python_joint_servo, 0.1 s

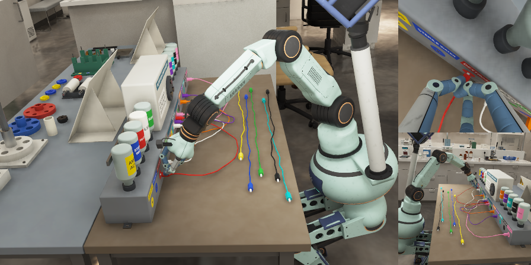R joints -29 20 84 -40 43 142, 626 220 61, 54 -10 -84, -4 -99 10, 5, tips 0 -6 145, -11 -6 127, -6 12 149. Torso joints 12. Base. Camera 560 1313 767, -4 -88 -47, -99 9 -9
arm.servo_j([-0.505, 0.351, 1.461, -0.704, 0.753, 2.485])
arm.gripper.move(0.005)
arm.move_thumb(0.000, -0.006, 0.145)
arm.move_index(-0.011, -0.006, 0.127)
arm.move_middle(-0.006, 0.012, 0.149)
torso.move(0.012)
base.move(0.000, 0.000, 0.000)

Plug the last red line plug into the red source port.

arm.servo_j([-0.503, 0.354, 1.457, -0.704, 0.752, 2.483])
arm.gripper.move(0.001)
arm.move_thumb(0.000, 0.008, 0.137)
arm.move_index(-0.010, -0.006, 0.127)
arm.move_middle(0.004, -0.005, 0.141)
